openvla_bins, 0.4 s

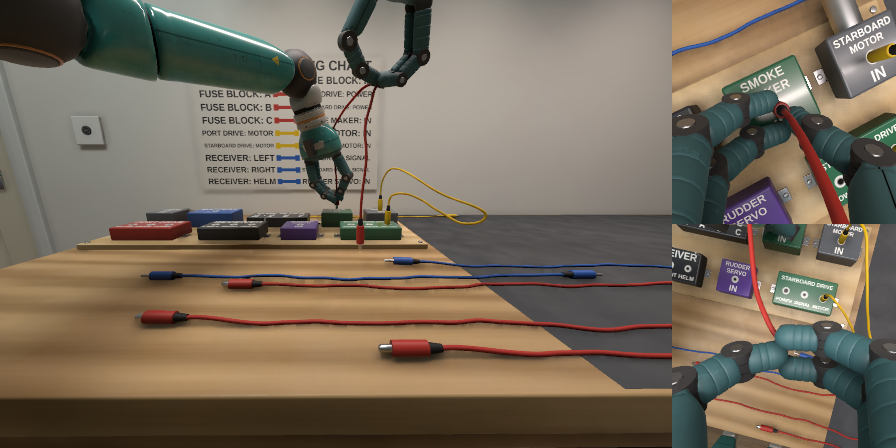R 55 -186 305, -15 80 59, 96 -3 28, 0, tips 0 -6 129, 12 3 130, -12 4 131. L 0 -65 501, 30 83 48, 87 -3 -49, 0, tips 0 8 145, 12 -12 146, -12 -2 144. Base. Head 0 13. Camera 126, 0 -98 -22

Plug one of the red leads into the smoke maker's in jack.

128 128 128 128 128 128 0 128 128 128 128 128 128 128 128 128 128 132 129 128 128 128 0 128 128 128 128 128 128 128 128 128 128 128 128 128 128
